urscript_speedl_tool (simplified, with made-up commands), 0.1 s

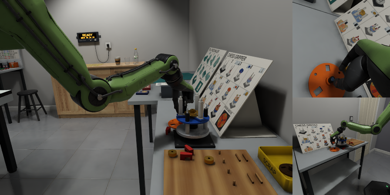R 128 283 800, 0 100 0, 72 1 69, 10, tips 15 29 124, 15 65 125, 7 43 74, -10 40 66. Base. Camera 352, -1 27 96, 100 5 0

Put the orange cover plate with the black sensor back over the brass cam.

speedl(in_tool([-0.002, -0.001, 0.031, 0.00, 0.00, 0.00]), a=5)
rq_move(227)
set_thumb([0.000, 0.000, 0.000])
set_index([0.000, 0.000, 0.000])
set_middle([0.000, 0.000, 0.000])
set_ring([0.000, 0.000, 0.000])
set_base([0.000, 0.000, 0.00])
